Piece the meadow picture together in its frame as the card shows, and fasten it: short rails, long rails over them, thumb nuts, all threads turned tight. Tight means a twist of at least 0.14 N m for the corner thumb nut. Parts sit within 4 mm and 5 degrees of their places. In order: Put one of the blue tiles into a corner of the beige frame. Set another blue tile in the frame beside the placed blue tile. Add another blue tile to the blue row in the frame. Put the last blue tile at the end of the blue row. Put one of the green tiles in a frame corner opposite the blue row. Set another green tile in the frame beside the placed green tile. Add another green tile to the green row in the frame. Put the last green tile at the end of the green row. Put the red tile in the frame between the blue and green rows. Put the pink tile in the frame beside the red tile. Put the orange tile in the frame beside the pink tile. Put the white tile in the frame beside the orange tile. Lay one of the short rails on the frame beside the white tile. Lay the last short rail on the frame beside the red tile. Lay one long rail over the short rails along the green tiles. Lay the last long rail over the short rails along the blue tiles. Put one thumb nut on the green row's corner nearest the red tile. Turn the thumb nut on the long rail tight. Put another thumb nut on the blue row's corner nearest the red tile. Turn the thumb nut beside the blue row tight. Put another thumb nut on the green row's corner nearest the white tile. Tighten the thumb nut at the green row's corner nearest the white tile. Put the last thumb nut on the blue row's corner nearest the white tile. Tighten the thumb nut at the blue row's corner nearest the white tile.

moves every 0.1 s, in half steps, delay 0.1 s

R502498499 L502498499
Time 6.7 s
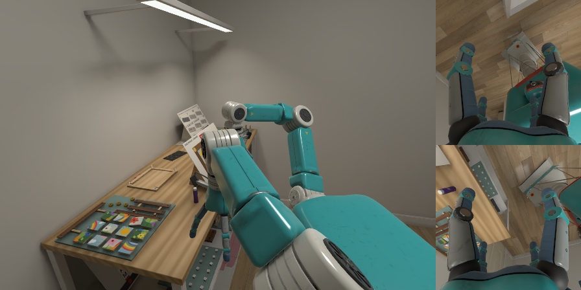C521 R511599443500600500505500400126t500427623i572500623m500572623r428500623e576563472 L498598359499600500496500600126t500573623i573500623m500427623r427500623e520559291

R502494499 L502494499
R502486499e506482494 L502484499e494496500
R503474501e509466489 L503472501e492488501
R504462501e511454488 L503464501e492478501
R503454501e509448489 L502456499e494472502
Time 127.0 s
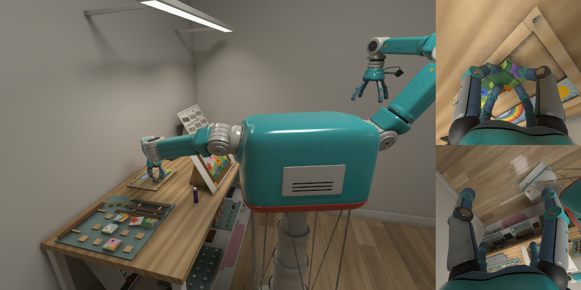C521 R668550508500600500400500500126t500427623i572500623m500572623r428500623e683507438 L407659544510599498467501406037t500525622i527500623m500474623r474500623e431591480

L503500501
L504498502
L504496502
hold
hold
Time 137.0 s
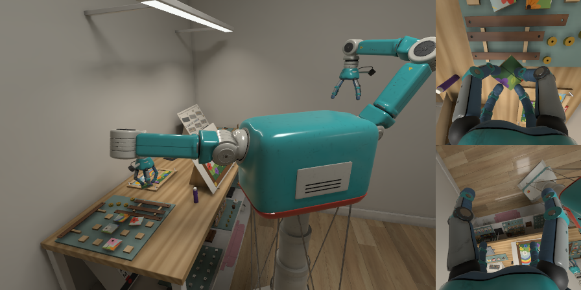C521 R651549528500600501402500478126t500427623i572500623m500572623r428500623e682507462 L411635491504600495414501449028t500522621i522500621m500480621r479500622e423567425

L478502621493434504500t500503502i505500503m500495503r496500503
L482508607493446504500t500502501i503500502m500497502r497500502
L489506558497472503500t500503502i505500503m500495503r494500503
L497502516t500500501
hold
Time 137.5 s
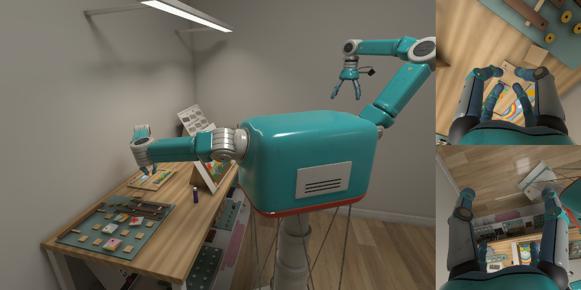C521 R652550528500600500402500478126t500427623i572500623m500572623r428500623e682507462 L407636519506599490449494414029t500522622i521500622m500479622r480500622e427583455

L499496498500500500500
L501496502
L497500499500498500500t500506500i506500500m500494500r494500500
L484510488503494501500t500509500i509500500m500491500r491500500
L469520481503486503500r491500500
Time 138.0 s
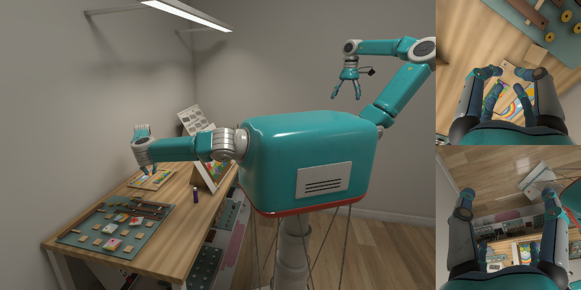C521 R652550528500600500402500478126t500427623i572500623m500572623r428500623e682507463 L406636519506599490450494414032t500523623i523500623m500477623r478500623e427583455

L455530472504472507500
L448540468507460508500i503500500m500497500
L446548469509456510500
L453550473509460508500
L472544484508472506500
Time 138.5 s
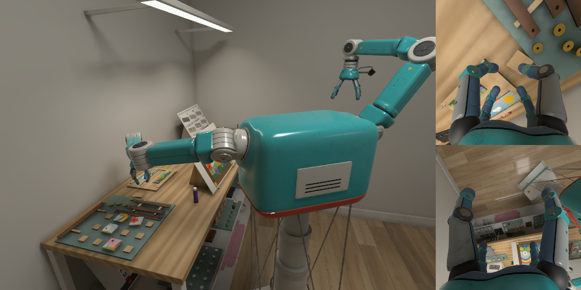C521 R652550528500600500402500478126t500427623i572500623m500572623r428500623e682507463 L394646513502600496476497403048t500531623i531500623m500469623r469500623e426586450

L489532493505484503500
L499516496
hold
hold
hold
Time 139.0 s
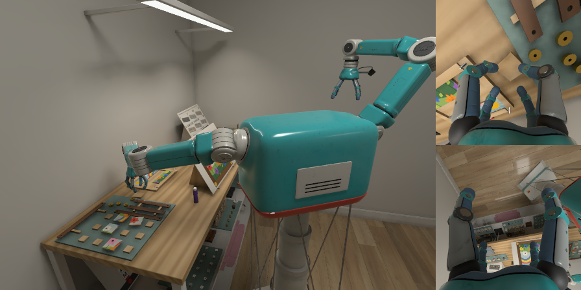C521 R652550528500600500402500478126t500427623i572500623m500572623r428500623e682507463 L390654511500600500490500401049t500531623i531500623m500469623r469500623e426589448

L500498500
hold
hold
L499516498487498506500
L499534498476498510500
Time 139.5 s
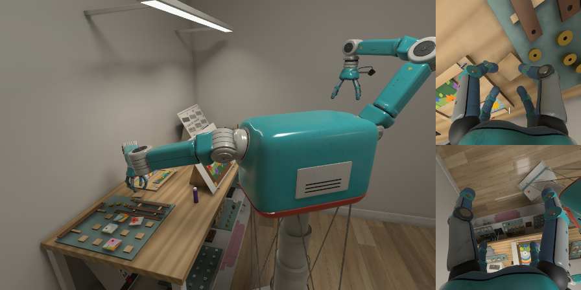C521 R652550528500600500402500478126t500427623i572500623m500572623r428500623e682507463 L390654511500600500490500401049t500531623i531500623m500469623r469500623e426589448

L500538500482500508500
L499530498
L499516496498500501500
hold
hold
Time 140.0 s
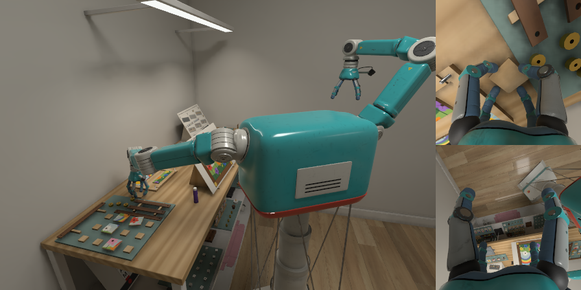C521 R652550528500600500402500478126t500427623i572500623m500572623r428500623e682507462 L390662510495599488491488401049t500531623i531500623m500469623r469500623e429593455

hold
Lt500495500i495500500m500505500r505500500
hold
Lt500495500i494500500r505500500
Lt500501500i494500500m500499500r499500500
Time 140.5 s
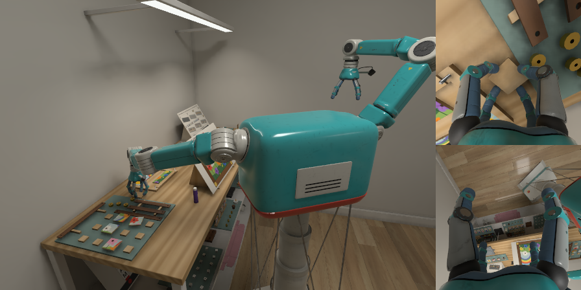C521 R652550528500600500402500478126t500427623i572500623m500572623r428500623e682507462 L390662510495599488491488401044t500528623i529500623m500470623r470500623e429593455

Lt500498499i497500499m500503499r504500499
Lt500493497i489500496m500511496r512500496
Lt500487495i482500492m500519493r520500493
Lt500487495i479500490m500521491r522500491
Lm500520492
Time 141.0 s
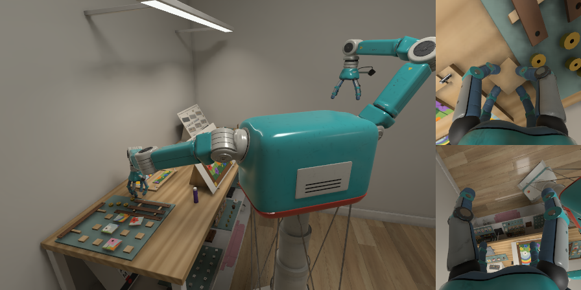C521 R652550528500600500402500478126t500427623i572500623m500572623r428500623e682507463 L390662510495599488491488401039t500525622i527500624m500472623r472500623e429593455

Lt500495498
hold
hold
L500502494i492500497r514500494
Lt500497500i496500500m500508498r507500498
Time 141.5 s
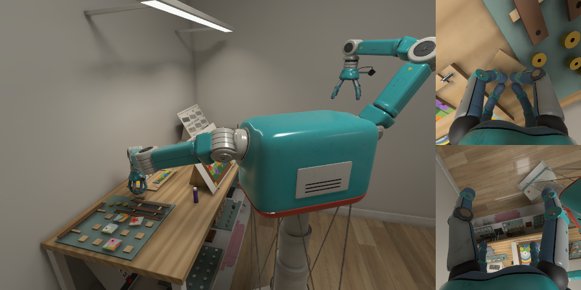C521 R652550528500600500402500478126t500427623i572500623m500572623r428500623e682507462 L390662510495599488491487401013t500513618i509500615m500486618r487500617e429593456

Lt500509505i515500508m500488507r487500507
Li514500508m500488507r486500508
Li514500507m500488506
Lt500508503i508500503
Lt500506503i507500503
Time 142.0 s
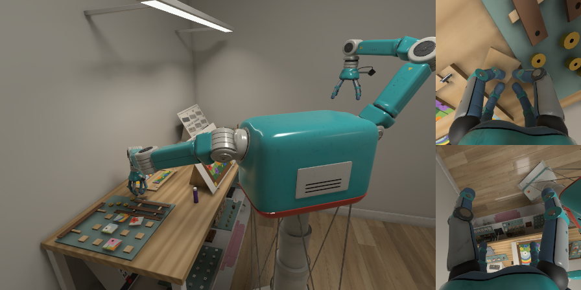C521 R652550528500600500402500478126t500427623i572500623m500572623r428500623e682507462 L390661510495599488491488401024t500518621i516500621m500480622r480500622e429593455

Lt500513502i515500502m500492500r493500500
L501498497t500521502i523500502m500487500r487500500
L501496497t500522501i525500501
L501492497t500508499i523500500
L502490499500502500500t500498499i516500499
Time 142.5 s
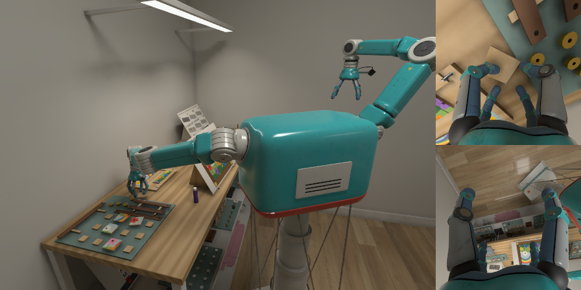C521 R652550528500600500402500478126t500427623i572500623m500572623r428500623e682507462 L390661510495599488491488401055t500537624i532500623m500469623r469500623e429593455

L503484501500504500500i501500500
L504482501501514497500t500496500i492500501
L506482498503532495500i490500501
L508484498504550492500i492500500
L510484497503564491500
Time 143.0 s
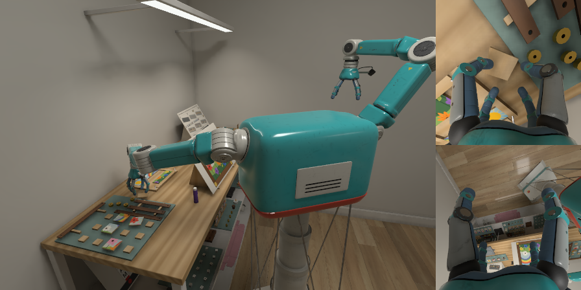C521 R652550528500600500402500478126t500427623i572500623m500572623r428500623e682507462 L391658510496599489478489403056t500535623i539500623m500466623r466500623e428591453

L511486496503574491500
L511488494506580492500i499500500
L511492494506580492500
L511494494506576492500
L510494497506568494500
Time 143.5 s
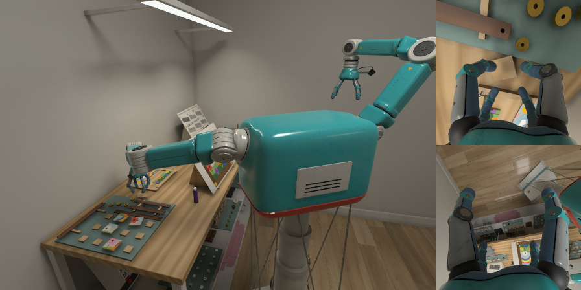C521 R652550528500600500402500478126t500427623i572500623m500572623r428500623e682507463 L394655509498600496421496439056t500535623i535500623m500466623r466500623e425588447

L508496498505556496500
L505496496504542499500
L503498497502522499500
hold
hold
